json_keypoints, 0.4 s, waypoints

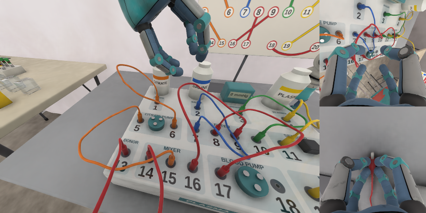R 516 -510 775, 20 -4 -98, -54 83 -14, 13, tips 0 -14 122, 13 0 122, 0 12 123, -15 0 122. L 354 -44 1019, -3 -61 -79, 72 -56 40, 40, tips 0 27 123, 27 0 123, 0 -27 123, -27 0 123. Base. Head 0 41. Camera 161 0 1078, 75 0 -66, 0 -100 0
{"right": {"points": [491.8, -505.4, 892.9, 524.5, -523.7, 777.7, 506.8, -496.6, 773.0], "thumb": [0.0, -14.1, 122.5], "index": [13.3, 0.0, 122.2], "middle": [0.0, 12.1, 122.8], "ring": [-14.8, 0.0, 122.1]}, "left": {"points": [358.2, 29.5, 1113.7, 376.0, -60.8, 1031.1, 332.4, -27.2, 1006.9], "thumb": [0.0, 26.7, 123.3], "index": [26.5, 0.0, 123.1], "middle": [0.0, -26.8, 123.0], "ring": [-26.8, 0.0, 123.4]}, "base": [0.0, 0.0, 0.000], "head": [0.001, 0.716]}

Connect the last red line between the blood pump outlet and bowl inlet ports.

{"right": {"points": [491.2, -508.7, 912.0, 521.0, -523.0, 796.2, 510.3, -506.4, 793.1], "thumb": [0.0, -6.8, 119.0], "index": [3.3, 0.0, 117.2], "middle": [0.0, 0.1, 116.7], "ring": [-3.9, 0.0, 117.0]}, "left": {"points": [358.3, 29.4, 1113.7, 376.1, -60.9, 1031.1, 332.5, -27.3, 1006.8], "thumb": [0.0, 26.8, 123.3], "index": [27.3, 0.0, 122.9], "middle": [0.0, -26.9, 123.0], "ring": [-26.9, 0.0, 123.4]}}
